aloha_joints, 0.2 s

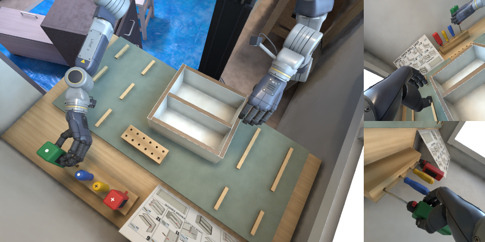R joints 38 57 -70 45 -41 16 5, 781 -270 201, 94 -27 -20, 26 96 -6, 36, tips 15 19 125, 21 70 126, 4 70 126, -12 70 122, -27 68 109. L joints 49 28 -55 129 20 -96 14, 441 186 257, 17 -2 -99, -97 17 -17, 33, tips 15 -22 124, 21 -71 125, 4 -71 125, -12 -71 122, -27 -73 109. Torso joints 682. Base. Camera 772 60 840, -35 -7 -93, -38 92 7
[0.859, 0.488, -0.964, 2.259, 0.345, -1.671, 0.241, 0.35, 0.015, -0.022, 0.124, 0.021, -0.071, 0.125, 0.004, -0.071, 0.125, -0.012, -0.071, 0.122, -0.027, -0.073, 0.109, 0.655, 0.994, -1.224, 0.787, -0.708, 0.288, 0.095, 0.38, 0.015, 0.019, 0.125, 0.021, 0.070, 0.126, 0.004, 0.070, 0.126, -0.012, 0.070, 0.122, -0.027, 0.068, 0.109, 0.682, 0.000, 0.000, 0.000]

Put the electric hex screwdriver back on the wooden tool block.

[0.861, 0.486, -0.965, 2.260, 0.345, -1.670, 0.240, 0.35, 0.015, -0.023, 0.124, 0.020, -0.070, 0.125, 0.004, -0.071, 0.125, -0.012, -0.071, 0.122, -0.028, -0.073, 0.109, 0.659, 1.005, -1.244, 0.792, -0.709, 0.280, 0.118, 0.22, 0.017, 0.052, 0.115, 0.021, 0.054, 0.121, 0.004, 0.060, 0.123, -0.012, 0.066, 0.121, -0.027, 0.067, 0.109, 0.682, 0.000, 0.000, 0.000]
